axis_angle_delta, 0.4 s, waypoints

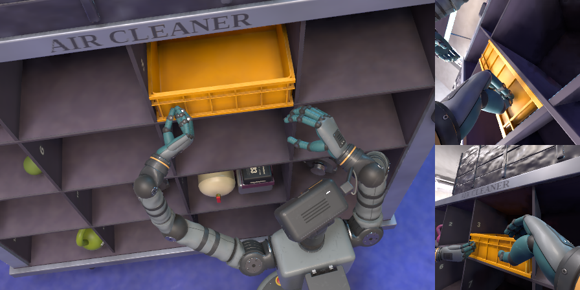R 214 30 519, 54 77 -33, 57 -5 82, 42, tips 15 18 124, 21 76 125, 4 75 125, -12 76 122, -28 85 109. L 390 300 437, 96 -11 28, 7 99 13, 0, tips 13 -39 123, 21 -46 124, 4 -49 125, -12 -50 122, -28 -53 109. Camera -416 265 1787, 45 -3 -89, -23 -97 -8

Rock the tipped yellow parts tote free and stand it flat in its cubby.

right position: -2.5 -0.3 0.1; rotation: -0.08 -0.30 0.95 1.3; gripper: 4.2; thumb: 0.0 0.0 0.0; index: 0.0 0.0 0.0; middle: 0.0 0.0 0.0; ring: 0.0 0.0 0.0; little: 0.0 -0.7 0.0
left position: 7.8 -1.0 0.0; rotation: -0.33 0.67 0.66 12.3; thumb: 0.1 -0.3 -0.1; index: 0.1 -0.5 0.1; middle: 0.0 0.0 0.0; ring: 0.0 0.0 0.0; little: 0.0 -0.1 0.0
